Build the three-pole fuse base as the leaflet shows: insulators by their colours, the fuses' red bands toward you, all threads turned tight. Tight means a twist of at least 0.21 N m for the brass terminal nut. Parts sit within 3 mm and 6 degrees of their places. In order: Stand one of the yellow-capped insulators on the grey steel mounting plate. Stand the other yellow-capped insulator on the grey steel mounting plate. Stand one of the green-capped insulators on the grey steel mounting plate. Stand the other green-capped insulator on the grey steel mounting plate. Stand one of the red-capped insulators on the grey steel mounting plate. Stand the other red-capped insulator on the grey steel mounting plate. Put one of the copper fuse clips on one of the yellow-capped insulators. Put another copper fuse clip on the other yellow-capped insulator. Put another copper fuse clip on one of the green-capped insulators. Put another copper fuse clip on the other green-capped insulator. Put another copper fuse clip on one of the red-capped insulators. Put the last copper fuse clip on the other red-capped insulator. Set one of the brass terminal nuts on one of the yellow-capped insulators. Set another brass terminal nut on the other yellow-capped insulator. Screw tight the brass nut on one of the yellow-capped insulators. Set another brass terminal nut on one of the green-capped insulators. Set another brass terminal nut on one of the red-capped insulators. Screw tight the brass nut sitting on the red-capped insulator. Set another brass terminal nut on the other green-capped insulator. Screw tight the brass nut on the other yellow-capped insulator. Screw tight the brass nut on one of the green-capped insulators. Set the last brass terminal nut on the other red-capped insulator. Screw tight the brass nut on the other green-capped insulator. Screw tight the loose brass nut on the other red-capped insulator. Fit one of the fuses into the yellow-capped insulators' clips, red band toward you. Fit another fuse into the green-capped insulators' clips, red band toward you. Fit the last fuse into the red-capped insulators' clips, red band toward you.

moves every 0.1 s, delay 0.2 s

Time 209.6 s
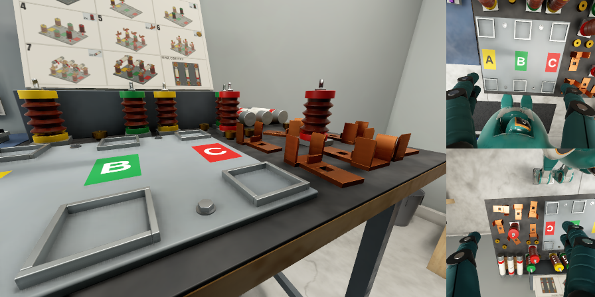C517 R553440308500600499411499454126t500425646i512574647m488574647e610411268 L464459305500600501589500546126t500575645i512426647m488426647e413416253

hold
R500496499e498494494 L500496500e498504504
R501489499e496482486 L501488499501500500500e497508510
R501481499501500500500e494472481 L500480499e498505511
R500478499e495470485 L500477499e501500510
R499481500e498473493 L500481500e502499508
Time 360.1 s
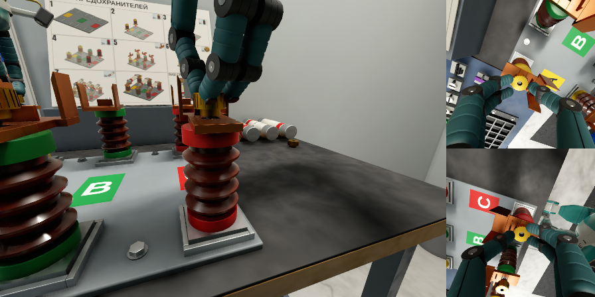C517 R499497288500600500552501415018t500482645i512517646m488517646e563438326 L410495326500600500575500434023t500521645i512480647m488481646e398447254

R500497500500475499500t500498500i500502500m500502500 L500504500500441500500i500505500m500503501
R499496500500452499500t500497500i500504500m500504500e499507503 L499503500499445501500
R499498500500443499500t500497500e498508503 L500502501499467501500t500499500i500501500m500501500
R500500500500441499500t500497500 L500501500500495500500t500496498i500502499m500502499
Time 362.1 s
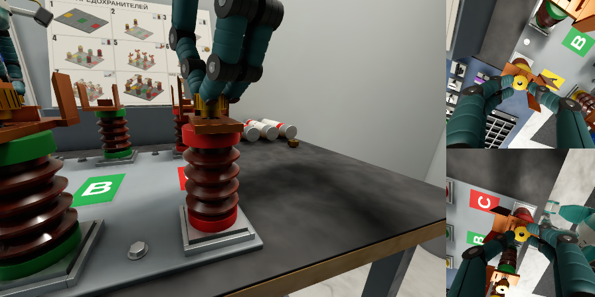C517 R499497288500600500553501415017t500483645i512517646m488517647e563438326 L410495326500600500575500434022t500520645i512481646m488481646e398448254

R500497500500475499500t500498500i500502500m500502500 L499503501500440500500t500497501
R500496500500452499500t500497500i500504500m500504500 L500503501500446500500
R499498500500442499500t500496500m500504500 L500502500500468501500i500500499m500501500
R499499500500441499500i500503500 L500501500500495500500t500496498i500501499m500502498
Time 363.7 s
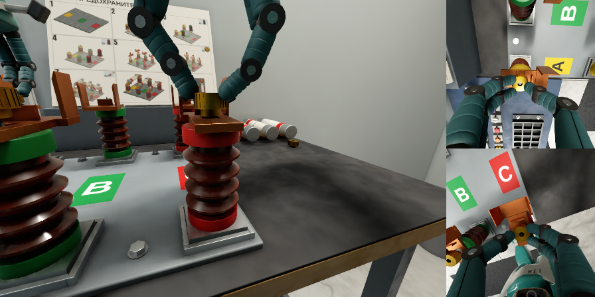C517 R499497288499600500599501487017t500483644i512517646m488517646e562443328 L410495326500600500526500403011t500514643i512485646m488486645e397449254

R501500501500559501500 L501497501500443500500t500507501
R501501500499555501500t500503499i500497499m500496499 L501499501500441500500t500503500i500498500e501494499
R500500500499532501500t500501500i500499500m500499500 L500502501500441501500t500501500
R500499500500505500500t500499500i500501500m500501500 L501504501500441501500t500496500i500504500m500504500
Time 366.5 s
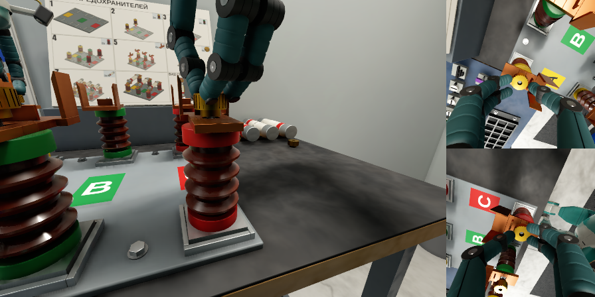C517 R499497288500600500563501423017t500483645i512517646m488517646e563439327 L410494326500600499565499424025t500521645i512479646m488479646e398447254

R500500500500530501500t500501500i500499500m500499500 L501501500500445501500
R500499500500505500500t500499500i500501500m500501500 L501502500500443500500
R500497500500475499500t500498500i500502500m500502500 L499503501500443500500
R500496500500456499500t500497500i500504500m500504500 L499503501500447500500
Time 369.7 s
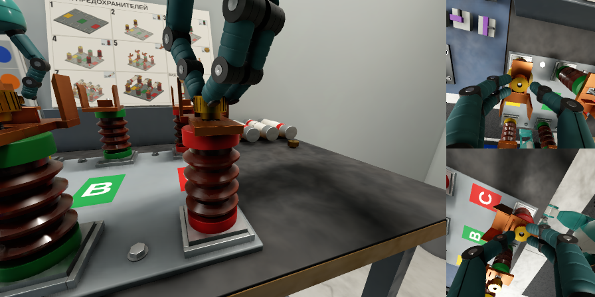C517 R499497288500600501562501421016t500483644i512516646m488517646e563440327 L411496327501600500591499541029t500523646i512478646m488477647e398445253

R500499500500506500500t500499500i500501500m500501500
R499497500500475499500t500498500i500502500m500502500e499501501 L500500500
R499496500500452499500t500497500i500504500m500504500
R500497500500443499500
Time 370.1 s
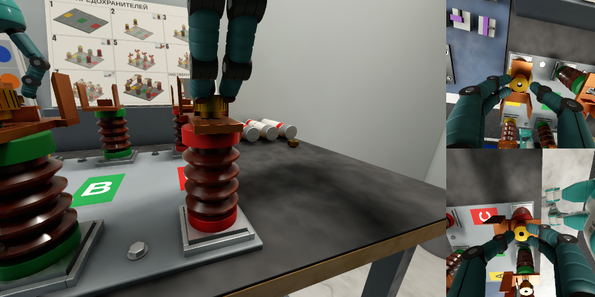C517 R499497288500600501534501406018t500482645i512517646m488518646e563438326 L411496327501600500591499541029t500523646i512478646m488477647e398445253

R500499500500441499500t500497500i500504500m500503500e498509503
R499502499500440499500t500497500m500502500
R500504499500441499500t500503501i500497501m500496501
R500504499500441499500i500497501
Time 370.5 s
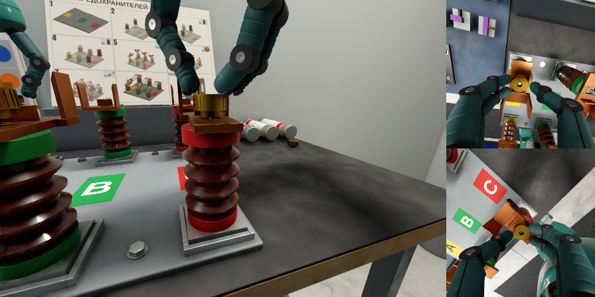C517 R499496288500600500593500463025t500479645i512521646m488521646e563441327 L411496327501600500591499541029t500523646i512478646m488477647e398445253

R500503500500445500500
R500502500500468500500t500501500m500499500e499505501
R500501500501495500500t500503498i500498499m500497498
R500500500500525500500t500507497i500496498m500494497
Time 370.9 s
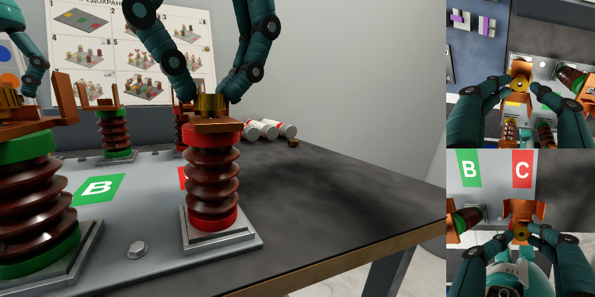C517 R499497288499600499590501543020t500481646i512518647m488518647e561447329 L411496327501600500591499541029t500523646i512478646m488477647e398445253

R500500501500548501500t500506498i500497499m500495498
R500500501500558501500i500497499
R500500501500559501500t500506498i500497499e504486496
R501500501500559501500i500496499m500495499
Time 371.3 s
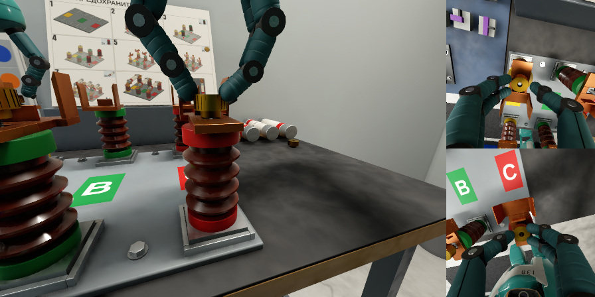C517 R499497288499600500600501498018t500482645i512517646m488517646e561445329 L411496327501600500591499541029t500523646i512478646m488477647e398445253

R501500501500559501500
R501501500499560501500
R500501500499555501500t500503499i500498499m500497499e502489496
R500500500500533501500t500501500i500499500m500499500
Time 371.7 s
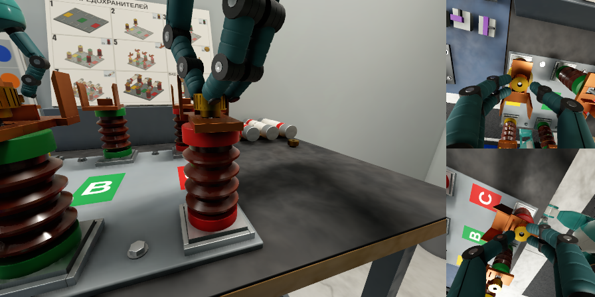C517 R499497288500600501562501421017t500483645i512517646m488517646e563440327 L411496327501600500591499541029t500523646i512478646m488477647e398445254

R500499500500505500500t500499500i500501500m500501500
R500497500500475499500t500498500i500502500m500503500
R499496500500452499500t500497500i500504500m500504500
R499497500500442499500t500496500m500504500
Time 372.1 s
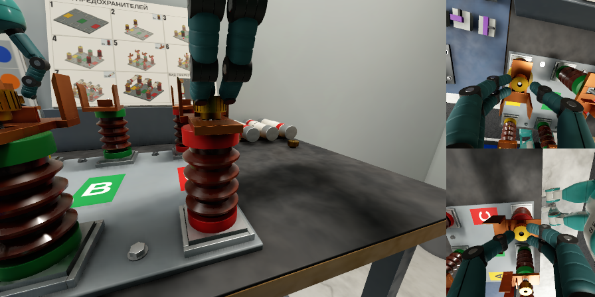C517 R499497288500600500534500406018t500482645i512517646m488518647e564437326 L411496327501600500591499541029t500523646i512478646m488477647e398446253

R500499500500441499500t500496500i500503500e497510503
R500502499500441499500i500502500
R500504499500441499500t500504501i500497501m500496500
R500504499500441499500t500504501m500495500e497513504
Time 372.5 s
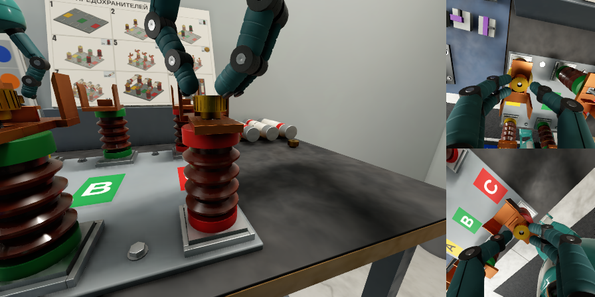C517 R499496288500600500593500463026t500478645i512521646m488522647e562442327 L411496327501600500591499541029t500523646i512478646m488477647e398445253

R500503500500445500500t500504500m500495500e498509503
R500501500500467500500i500499500m500499500
R500500500500495500500t500504498i500498499m500498499
R500501500500526500500t500507497i500496498m500496498
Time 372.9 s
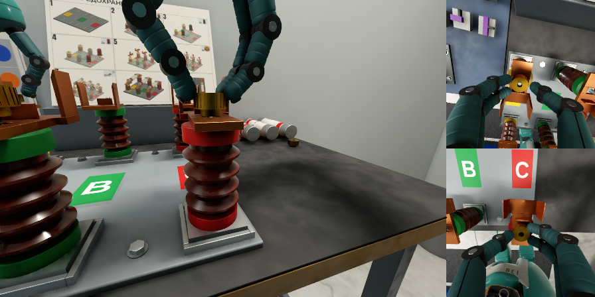C517 R499497288499600499590501543020t500481646i512518647m488518647e561447329 L411495327501600500591499541029t500523646i512478646m488477647e398445254

R500501501500548501500t500507497i500495498m500495498
R500500501500557501500t500507498
R500500501500559501500m500495499e503487496
R501500501500560501500t500506499
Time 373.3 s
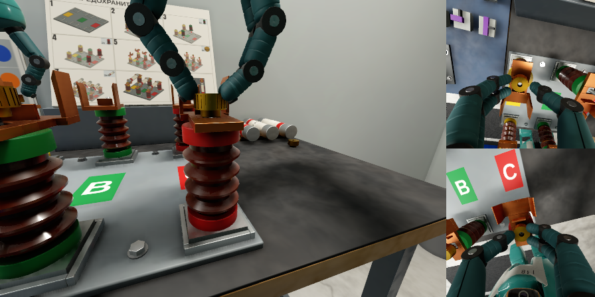C517 R499497288499600500600501499017t500482645i512517646m488517646e562445329 L411496327501600500591499541029t500523646i512478646m488477647e398445254

R501500500500559501500t500505499
R501501500499559501500e501488495
R501501500499555501500t500503499i500498500m500497499
R500500500500532500500t500501500i500499500m500499500
